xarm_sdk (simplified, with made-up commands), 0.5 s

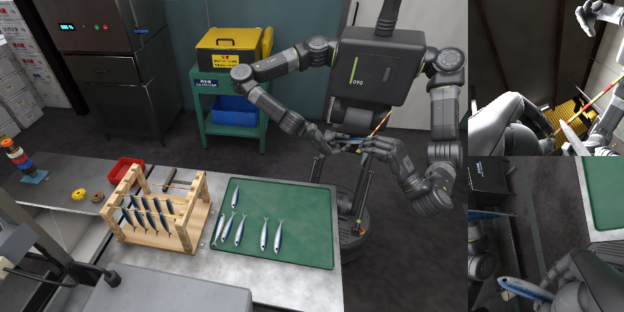R 298 -30 209, -62 79 -2, 43 32 -84, 6, tips 15 32 124, 17 62 125, 6 45 63, -10 43 56, -22 42 51. L 450 21 331, -36 -92 -18, 16 12 -98, 0, tips 14 -40 124, 21 -54 125, 4 -52 125, -13 -51 122, -27 -51 109. Base. Camera 1150 -55 876, -65 -34 -68, -41 91 -7
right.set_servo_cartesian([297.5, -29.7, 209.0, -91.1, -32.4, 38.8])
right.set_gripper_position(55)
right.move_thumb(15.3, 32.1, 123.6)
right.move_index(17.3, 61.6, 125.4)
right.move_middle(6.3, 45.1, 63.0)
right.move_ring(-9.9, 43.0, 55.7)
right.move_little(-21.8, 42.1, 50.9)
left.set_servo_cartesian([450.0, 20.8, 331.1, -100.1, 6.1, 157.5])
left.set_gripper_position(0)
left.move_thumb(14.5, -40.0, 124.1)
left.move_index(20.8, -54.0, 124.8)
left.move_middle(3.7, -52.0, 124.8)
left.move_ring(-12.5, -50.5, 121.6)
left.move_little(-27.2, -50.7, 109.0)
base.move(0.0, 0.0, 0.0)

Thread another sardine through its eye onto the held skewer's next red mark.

right.set_servo_cartesian([208.5, 22.1, 266.8, -65.2, -40.8, 37.5])
right.set_gripper_position(0)
right.move_thumb(18.3, 52.1, 116.7)
right.move_index(19.4, 40.3, 117.1)
right.move_middle(6.3, 45.2, 63.0)
right.move_ring(-9.7, 42.5, 56.0)
right.move_little(-21.1, 41.3, 51.5)
left.set_servo_cartesian([450.0, 20.8, 331.0, -100.1, 6.2, 157.5])
left.move_thumb(14.4, -62.0, 114.9)
left.move_index(20.1, -42.9, 119.9)
left.move_middle(4.8, -43.8, 119.9)
left.move_ring(-12.2, -49.0, 121.1)
base.move(0.0, -0.2, 0.0)
